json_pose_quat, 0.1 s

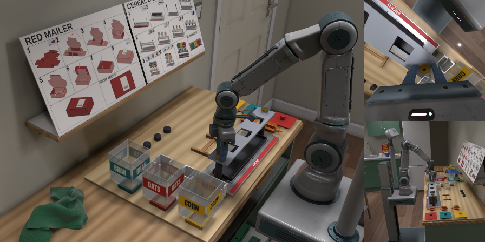R 359 132 161, 0 -1 -100, -70 71 0, 41. Base. Camera -115 1111 967, 46 -71 -54, -82 -57 4
{"arm": {"position": [0.359, 0.132, 0.161], "rotation": [0.001, 0.379, -0.925, 0.003], "gripper": 0.041}, "base": [0.000, 0.000, 0.000]}

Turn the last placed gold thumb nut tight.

{"arm": {"position": [0.360, 0.134, 0.161], "rotation": [-0.002, 0.526, -0.850, 0.000]}}
